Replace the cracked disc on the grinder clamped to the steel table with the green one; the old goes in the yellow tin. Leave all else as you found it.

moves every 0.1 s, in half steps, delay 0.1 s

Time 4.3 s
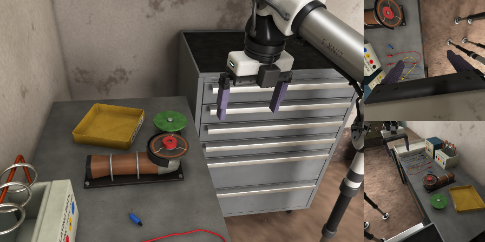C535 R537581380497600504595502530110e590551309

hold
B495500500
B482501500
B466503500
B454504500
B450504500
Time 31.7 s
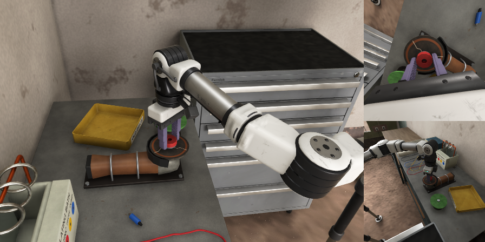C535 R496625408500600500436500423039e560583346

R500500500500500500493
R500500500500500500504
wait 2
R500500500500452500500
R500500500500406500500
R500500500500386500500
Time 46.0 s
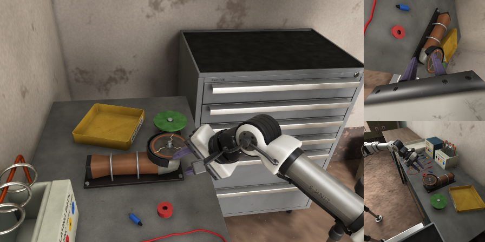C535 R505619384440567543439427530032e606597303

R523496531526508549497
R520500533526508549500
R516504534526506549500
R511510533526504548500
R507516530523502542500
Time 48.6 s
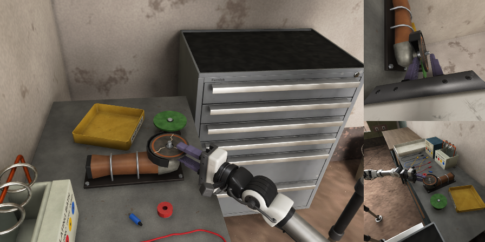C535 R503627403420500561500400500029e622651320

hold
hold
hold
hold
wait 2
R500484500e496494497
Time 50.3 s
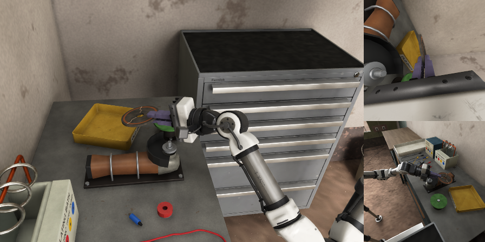C535 R480612422412525540477403509005e585646338

R421506568491474475500e400428585
R424514566493474474500e413428592
R426520565493474474500
R428526564495474473500e433420599
R430530560495474473500e442408599
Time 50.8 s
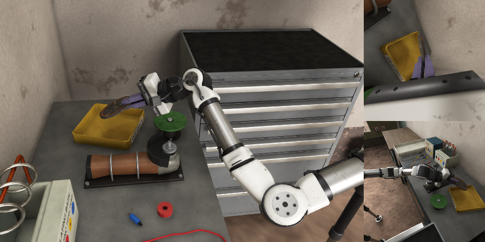C535 R460615440414547517453412507005e561628361

R436528555495474478500e454402595
R444522548496478480500e469416598
R457516534497484486500e482442585
R471510522499490489500e492466566
R486506508500494496500
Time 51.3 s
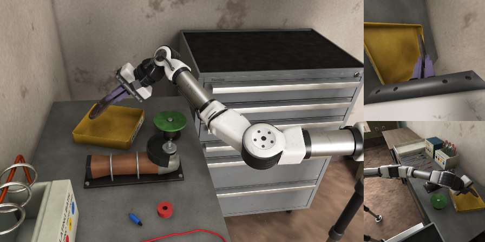C535 R446622453422563500437422500005e551607386

R495500503499498498500
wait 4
R499500498
hold
R499500498
hold
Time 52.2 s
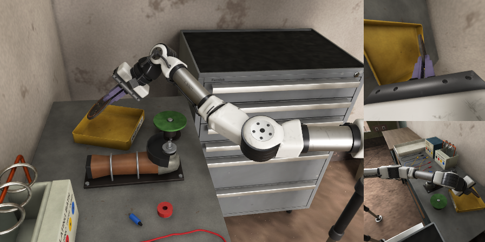C535 R445622453424564498436424499005e551605391

hold
R495510496e502496490
R493524490501500502500e499496485
R493538490e501508486
R496546497e503518494
R497538499
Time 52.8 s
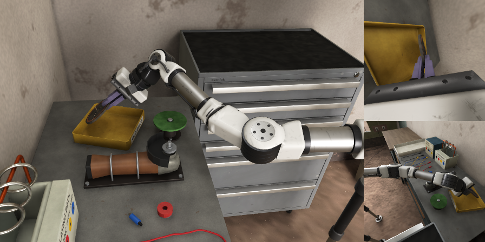C535 R444626452423564499436423499005e551606389

R497526499
R496516500
R496514500
R496508500
hold
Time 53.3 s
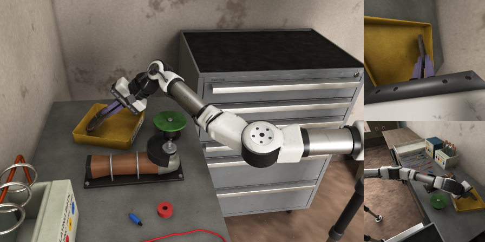C535 R443633452423564498436423499005e551609389

hold
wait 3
R503498501
hold
hold
hold
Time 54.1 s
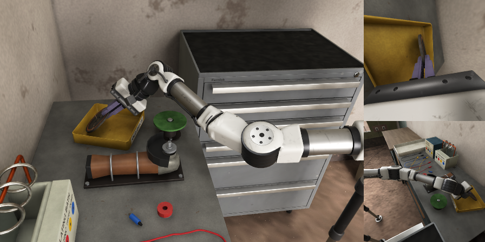C535 R443634452423564498436423499005e551609389

R500502500
R500504500
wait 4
R500502500
hold
hold
R500502500499500498540
R500502500499500498540
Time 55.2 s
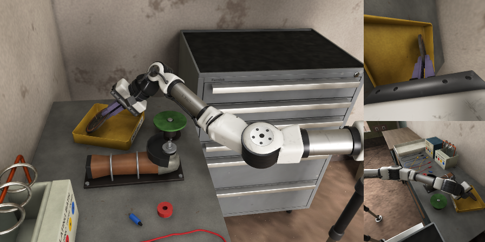C535 R443635452423564498436423499005e551609389

R500502500502500499540
R500502500502500499540
R500500500500500500535
hold
hold
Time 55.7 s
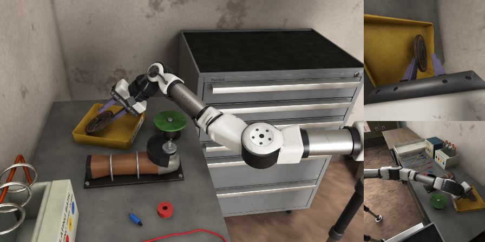C535 R443635452423564499436423499042e551609389

R500500500
R500506500500500496500
R503516501500500491500
R505524502501500486500
R507530501502500478500
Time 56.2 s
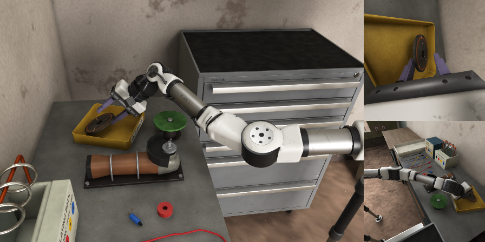C535 R443636452425566498434425499047e551609390

R506528499500500475500
R506522499499500478500
R510514502500500484500
R512506501502500490500
R513502500
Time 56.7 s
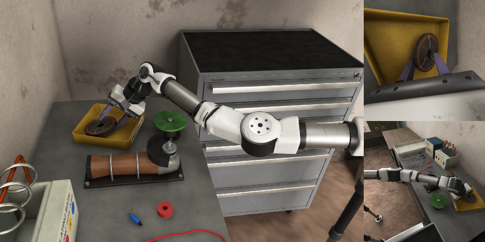C535 R445643452438579499421438499047e551606397

R513500500
R513500500
R513500500
R510500502
hold
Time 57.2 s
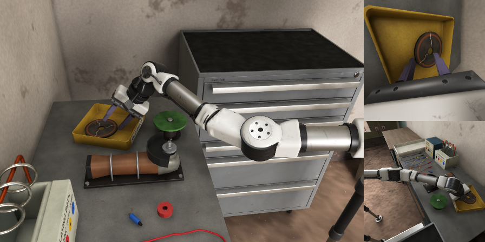C535 R448643452440580499420440498047e551608394

hold
hold
R506486499
R511470499
R518448499
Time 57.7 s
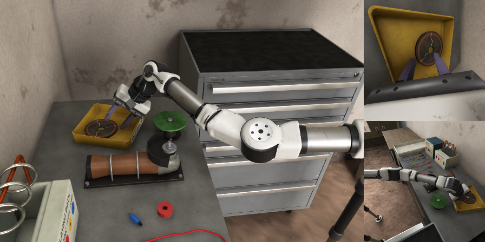C535 R449641452440580499420440498047e551608393

R523434501499502503496
R533430498501508511500
R540436494503516519490
R542450489503520526500
R542460489503522530495
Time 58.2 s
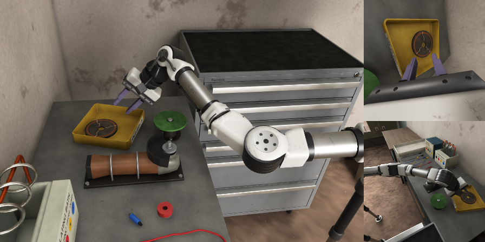C535 R458625451432573505427432503037e551607382

R544466490504524529500
R548468488504524529496
R554472487506522528500
R563476487506522528500
R576484482509524529500e550552416
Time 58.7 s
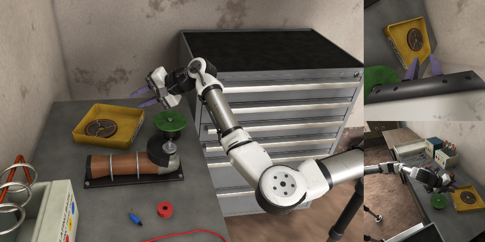C535 R471617448418552523449415513028e557616361

R588490478509524529500e561560415
R596500476510522527500e575572419
R594506477511522526500e583574431
R570510483510518519500
R544512492507512512500e556570490
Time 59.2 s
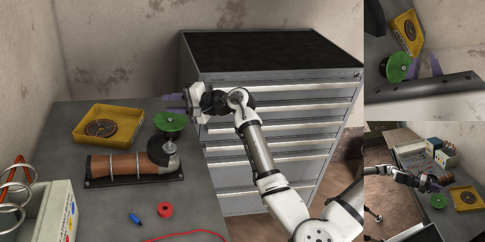C535 R494615442414528543475404512028e573632340

R526514497504508507500e558608541
R522516495504508507500e567618557
R523516492505506509500e564590543
R525512491505506509500e554554516
R533522494506510511500e567548503
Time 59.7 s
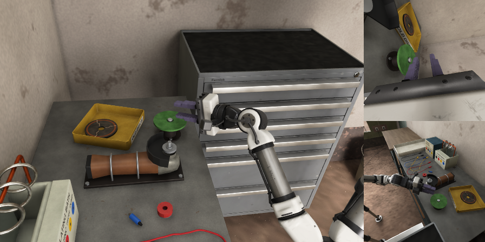C535 R501618440416519550483402509028e590656346

R541540492509514516500e600564510
R540544494511516517500e610568523
R529532496509512513500e588552528
R517518498504506507500e549528519
Re518510508
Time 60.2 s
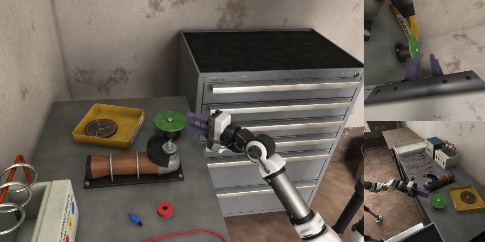C535 R510627438420505560496400503028e612670350

R500502500
hold
hold
R498510501e506506508
R495522503500502500500e516516521
R488530507e518520533
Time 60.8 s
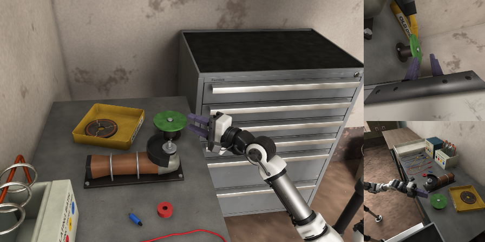C535 R510628438420505560496400503028e615672351

R482530509e514518538
R478524514e501512531
R477514517502500499500
R477506517
R478502514500500500500
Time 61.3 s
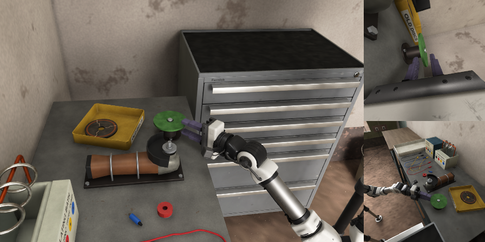C535 R505634441421505561496400503028e616675359

R485500510
R493500504
hold
R500498500500500500472
hold
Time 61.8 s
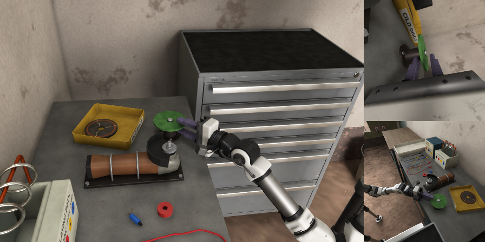C535 R502634443421505561496400503028e613675360

hold
R500500500
hold
hold
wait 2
R500490500
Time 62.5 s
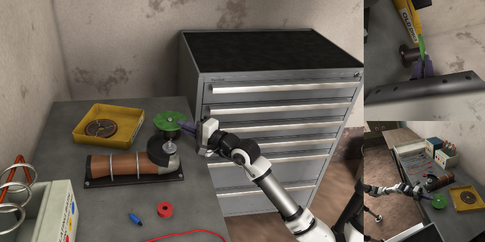C535 R502634443421505561496400503005e612675360

R500476500
R500454500
R500442496501500502500e465482485
R501438472502500504500e472478469
R501444443e490478456
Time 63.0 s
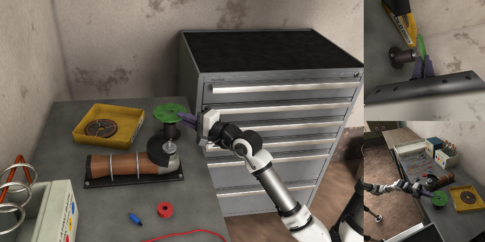C535 R502625442421505561496400503005e607672358

R500464416504500503500e515482444
R502486402504500503500e538484439
R502498394502500504500e549484435
R503498396502500504500e548478433
R502498406e543474436
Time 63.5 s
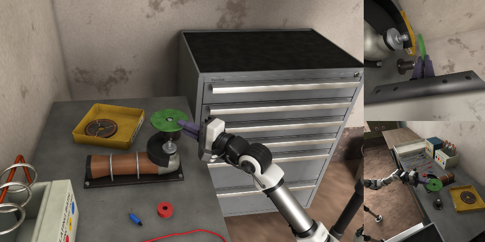C535 R503619419421502561499400501005e612667344

R501500418501500502500e536474444
R501508443501500502500e529482462
R500514466
R500510487
hold
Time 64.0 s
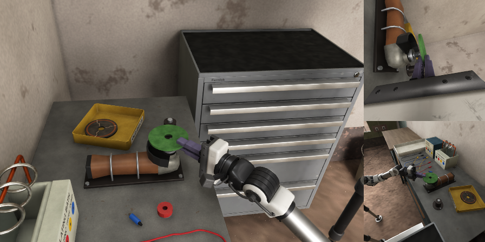C535 R503620403421500561500400500005e621662332

R500500500
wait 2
R503506501501500502500
R506514499
R505518497
R504518498
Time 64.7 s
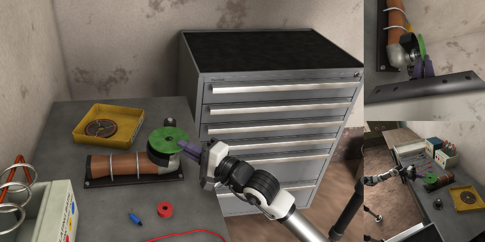C535 R503622403421500561500400500005e623663332

R500518500
R500516500
R500514500
R500510500500498500500
R500506500
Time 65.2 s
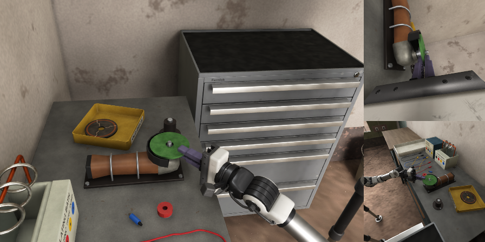C535 R504626403421500561500400500005e625664333

hold
hold
R498502501499500498523
hold
hold
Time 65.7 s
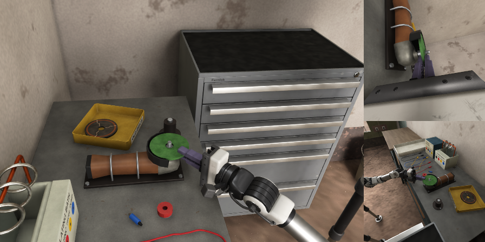C535 R503627403420499560501400500005e626665334

hold
R500502500
hold
R504500498
R511500492
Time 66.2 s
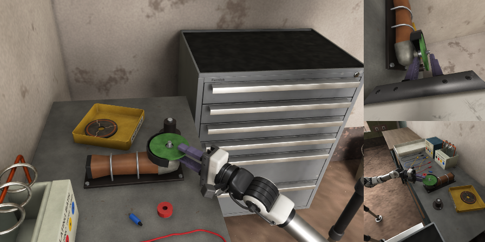C535 R504627403420500560500400500028e626665334

R523500483e526490481
R534498475e539486475
R539494470499502498500e542484473
R530478468490502485500e511472465
R518462465479500468505e467442443
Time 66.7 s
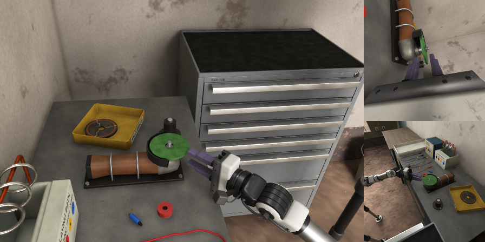C535 R511627397421502561498400501028e633663329

R502460465471498454500e427402419
R488468465467496447513e407368411
R479484468466496445500e400352424
R474496469466496445519
R472508465466494445500
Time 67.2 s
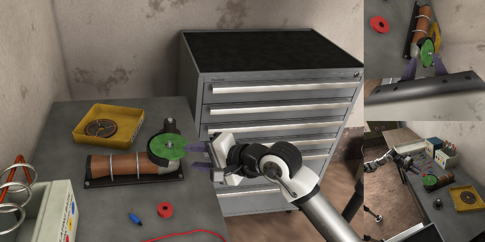C535 R509619389431550552458414527048e616636311

R472512465466494445507
R472518465466494445500
R474524464466494445504
R473538462466492445500
R473552462465490448500
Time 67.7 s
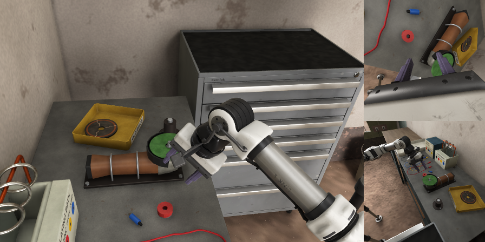C535 R502624380464589527422455544061e592604311

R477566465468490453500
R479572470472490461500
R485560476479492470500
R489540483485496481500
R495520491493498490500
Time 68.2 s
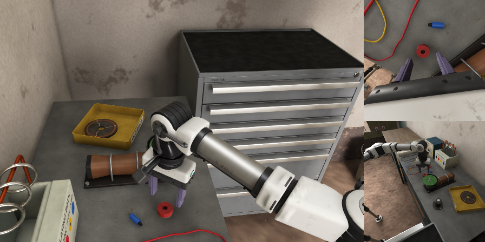C535 R496640372497600502410497544061e575594324

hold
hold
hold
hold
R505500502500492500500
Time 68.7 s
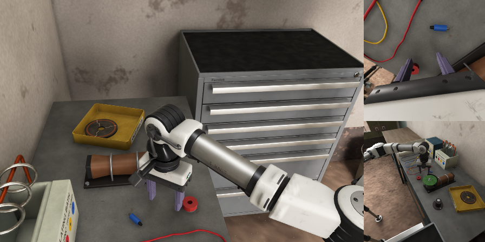C535 R496641372500600500410500543061e573594326

R512500505500484500500
R522500507500472500500
R530500509498462501500
R534500509498458501500
R533500512500458500500
